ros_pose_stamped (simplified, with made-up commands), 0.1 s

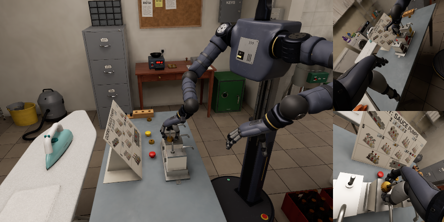R 528 -33 150, 0 0 -100, 74 -68 0, 39, tips 15 20 124, 24 73 126, 6 74 125, -10 40 58, -22 40 52. L 419 382 327, 0 0 -100, -57 82 0, 96, tips 15 12 123, 21 -106 124, 4 -106 125, -13 -107 122, -28 -104 102. Base. Camera 934 838 807, -36 -81 -46, -91 41 -2
right_pose: {position: {x: 0.5285, y: -0.0330, z: 0.1496}, orientation: {x: 0.915, y: 0.402, z: -0.001, w: 0.001}}
right_gripper: {position: 0.0388}
right_thumb: {thumb_x: 0.0149, thumb_y: 0.0196, thumb_z: 0.1245}
right_index: {index_x: 0.0241, index_y: 0.0733, index_z: 0.1258}
right_middle: {middle_x: 0.0059, middle_y: 0.0735, middle_z: 0.1253}
right_ring: {ring_x: -0.0099, ring_y: 0.0400, ring_z: 0.0579}
right_little: {little_x: -0.0222, little_y: 0.0405, little_z: 0.0517}
left_pose: {position: {x: 0.4194, y: 0.3818, z: 0.3266}, orientation: {x: 0.300, y: -0.954, z: 0.001, w: 0.001}}
left_gripper: {position: 0.0960}
left_thumb: {thumb_x: 0.0151, thumb_y: 0.0120, thumb_z: 0.1231}
left_index: {index_x: 0.0211, index_y: -0.1057, index_z: 0.1242}
left_middle: {middle_x: 0.0040, middle_y: -0.1062, middle_z: 0.1253}
left_ring: {ring_x: -0.0125, ring_y: -0.1069, ring_z: 0.1215}
left_little: {little_x: -0.0281, little_y: -0.1044, little_z: 0.1022}
base: {forward: 0.0000, left: 0.0000, turn_left: 0.000}

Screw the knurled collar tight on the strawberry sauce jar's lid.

right_pose: {position: {x: 0.5290, y: -0.0349, z: 0.1495}, orientation: {x: 0.799, y: 0.601, z: 0.000, w: -0.003}}
right_gripper: {position: 0.0389}
right_thumb: {thumb_x: 0.0146, thumb_y: 0.0189, thumb_z: 0.1244}
right_index: {index_x: 0.0241, index_y: 0.0738, index_z: 0.1257}
right_middle: {middle_x: 0.0058, middle_y: 0.0733, middle_z: 0.1253}
right_ring: {ring_x: -0.0103, ring_y: 0.0403, ring_z: 0.0621}
right_little: {little_x: -0.0216, little_y: 0.0398, little_z: 0.0567}
left_pose: {position: {x: 0.4193, y: 0.3810, z: 0.3271}, orientation: {x: 0.300, y: -0.954, z: 0.000, w: 0.001}}
base: {forward: 0.0002, left: 0.0000, turn_left: 0.000}
